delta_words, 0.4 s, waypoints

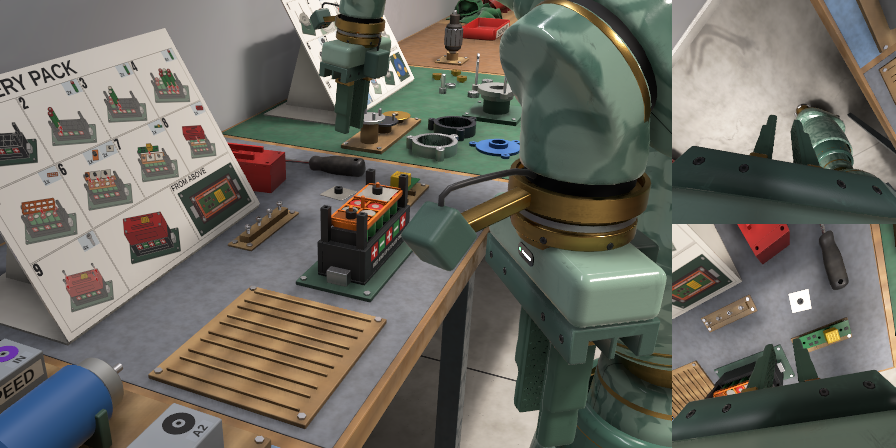R 19 331 1062, -10 100 3, 59 3 81, 25. L 125 291 360, 0 100 0, -19 0 98, 21. Base. Camera 467, 0 42 91, 100 0 0

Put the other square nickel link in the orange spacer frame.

R left 17 down 96 away 63 tipnear 3 cw 22 tipright 5 L right 0 tipaway 0 B500500500
